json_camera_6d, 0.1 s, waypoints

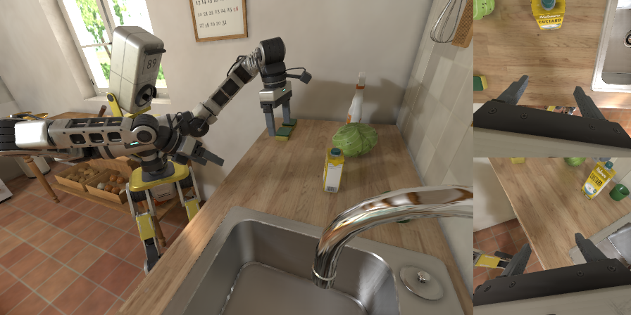R -80 13 653, 72 40 56, 62 -1 -78, 87. L 134 -99 655, 21 86 47, -58 49 -65, 90. Camera 462, -9 -86 -50
{"right": {"position": [-0.080, 0.013, 0.653], "rotation": [0.309, -0.915, 0.260, 0.622, -0.013, -0.783], "gripper": 0.087}, "left": {"position": [0.134, -0.099, 0.655], "rotation": [0.786, 0.139, -0.602, -0.583, 0.490, -0.648], "gripper": 0.090}}

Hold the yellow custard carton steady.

{"right": {"position": [-0.035, 0.032, 0.635], "rotation": [0.305, -0.934, -0.185, 0.328, 0.286, -0.900], "gripper": 0.087}, "left": {"position": [0.217, -0.086, 0.628], "rotation": [0.884, -0.026, -0.467, -0.387, 0.517, -0.763], "gripper": 0.090}}
